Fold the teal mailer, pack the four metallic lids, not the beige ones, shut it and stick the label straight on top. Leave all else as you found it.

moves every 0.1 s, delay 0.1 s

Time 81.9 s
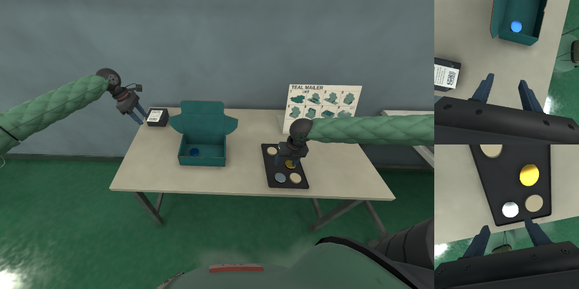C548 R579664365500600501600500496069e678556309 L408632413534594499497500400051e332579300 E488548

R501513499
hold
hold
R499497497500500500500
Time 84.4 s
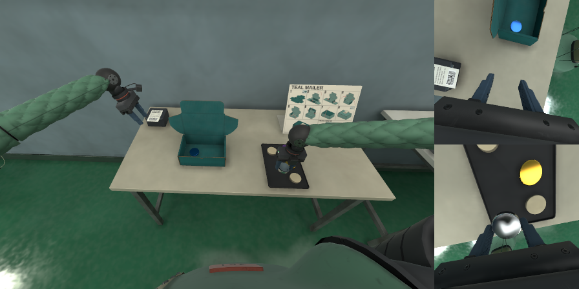C548 R576663366500600500600500496054e677555311 L408631413534594499497500400051e332578300 E488548

R447486527
R443492529
R443496526
R444499524e452504554
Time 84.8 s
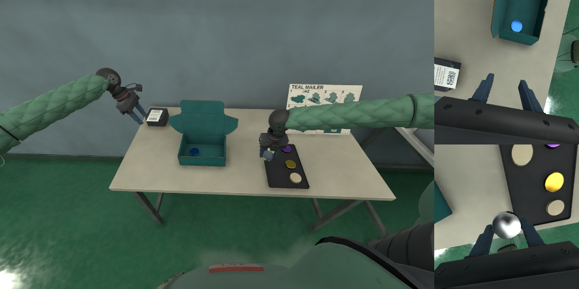C548 R556656377500600499600500496054e664554331 L408632412534594499497500400051e333578299 E488548

R442500522e447504553
R441500520e446505549
R440502518e445507545
R439503516
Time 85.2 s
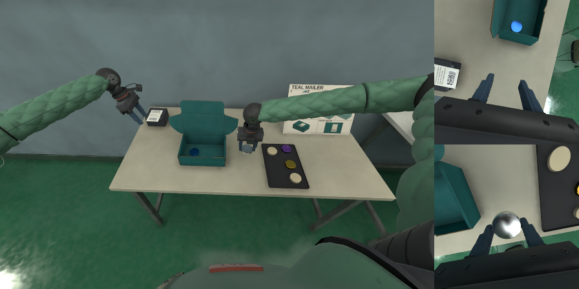C548 R532656387500600499600500496054e645555351 L409632412534594499497500400051e332578299 E488548

R439504513
R438504509501500500500e439512535
R439505506e440511531
R438505505e437513528
